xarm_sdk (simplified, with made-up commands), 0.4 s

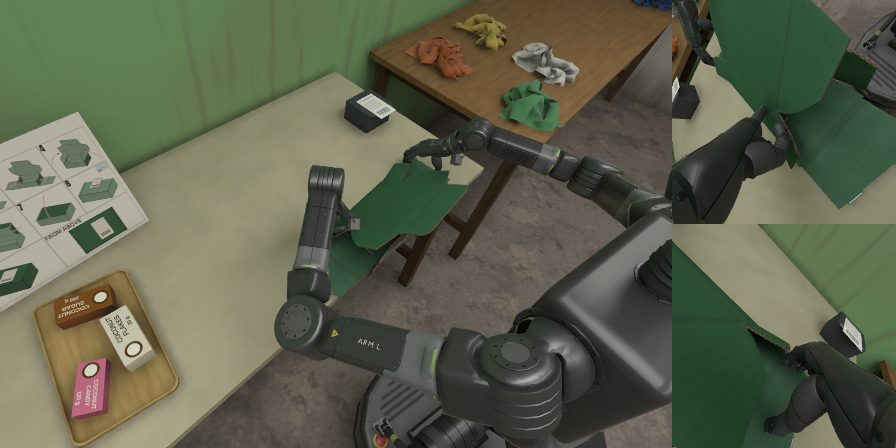R 593 -242 796, 2 0 -100, 89 46 2, 81, tips 12 -4 123, 21 91 125, 4 94 125, -13 94 122, -28 94 107. L 533 165 827, 13 38 -91, -12 92 37, 0, tips 38 -83 86, 19 -151 86, 5 -41 64, -10 -38 58, -21 -38 55. Base. Camera 63 534 1644, 46 -40 -79, -56 -83 10
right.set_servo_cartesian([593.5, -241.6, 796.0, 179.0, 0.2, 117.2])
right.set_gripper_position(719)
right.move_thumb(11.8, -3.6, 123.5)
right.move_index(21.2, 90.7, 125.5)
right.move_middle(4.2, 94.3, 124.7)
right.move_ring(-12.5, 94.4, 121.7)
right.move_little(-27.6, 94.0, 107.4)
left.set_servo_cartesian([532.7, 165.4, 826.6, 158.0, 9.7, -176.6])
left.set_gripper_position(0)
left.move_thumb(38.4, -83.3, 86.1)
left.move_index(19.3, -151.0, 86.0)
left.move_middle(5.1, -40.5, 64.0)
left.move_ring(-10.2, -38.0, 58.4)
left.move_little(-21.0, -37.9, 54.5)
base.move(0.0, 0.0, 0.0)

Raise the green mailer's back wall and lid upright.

right.set_servo_cartesian([589.2, -242.8, 775.2, 179.6, 0.0, 117.1])
right.set_gripper_position(586)
right.move_thumb(14.8, 2.2, 124.5)
right.move_index(21.4, 92.4, 125.3)
right.move_middle(4.2, 93.2, 125.5)
right.move_ring(-12.5, 94.6, 121.7)
right.move_little(-27.2, 95.4, 106.9)
left.set_servo_cartesian([529.4, 168.9, 813.2, 153.6, 8.9, -178.3])
left.move_thumb(38.5, -83.4, 86.1)
left.move_index(31.3, -138.3, 103.2)
left.move_middle(5.1, -40.6, 64.0)
left.move_ring(-9.9, -37.4, 58.9)
left.move_little(-20.6, -37.8, 54.7)
